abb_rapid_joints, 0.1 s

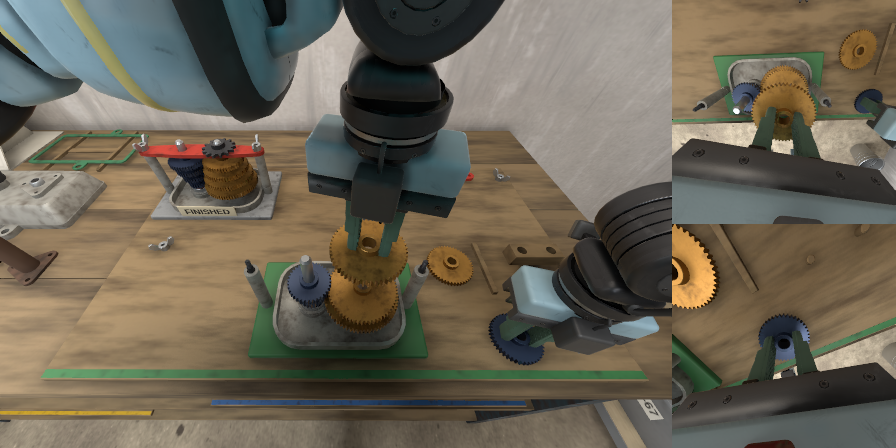R joints 132 67 -97 143 -87 88 -89, 337 -256 33, 0 0 -100, -25 -97 0, 24. L joints 143 8 -82 102 112 -96 81, 386 -36 181, 0 1 -100, -26 -96 -1, 23. Torso joints 318. Base. Head 0 49. Camera 220 0 396, 66 0 -75, 0 -100 0
T_ROB_R: MoveAbsJ [131.6,67.2,-97.1,143.5,-87.3,87.8,-89.4], vmax, fine, tool0;
T_ROB_R: g_MoveTo 24.1;
T_ROB_L: MoveAbsJ [142.7,7.8,-82.5,101.6,111.5,-96.0,80.8], vmax, fine, tool0;
T_ROB_L: g_MoveTo 23.0;
Set_torso [318.2];
Set_base [0.0,0.0,0.0];
Set_head [-0.1,48.7];

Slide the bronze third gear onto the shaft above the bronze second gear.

T_ROB_R: MoveAbsJ [131.4,67.2,-97.3,143.4,-87.6,87.6,-89.4], vmax, fine, tool0;
T_ROB_R: g_MoveTo 0.1;
T_ROB_L: MoveAbsJ [142.3,7.7,-82.7,101.7,111.2,-95.8,80.9], vmax, fine, tool0;
T_ROB_L: g_MoveTo 0.0;
